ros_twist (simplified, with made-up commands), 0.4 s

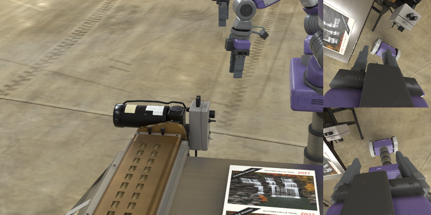R 426 57 1301, 0 0 -100, 0 -100 0, 94. L 351 395 1211, 10 4 -99, 33 -94 -1, 44. Camera 236 2114 1864, 20 -89 -42, -98 -20 -4

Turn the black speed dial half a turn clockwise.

right_twist: {linear: {x: 0.000, y: 0.000, z: 0.000}, angular: {x: 0.00, y: 0.00, z: 0.00}}
right_gripper: {position: 0.094}
left_twist: {linear: {x: 0.013, y: -0.018, z: -0.208}, angular: {x: -0.15, y: -0.33, z: 0.59}}
left_gripper: {position: 0.044}
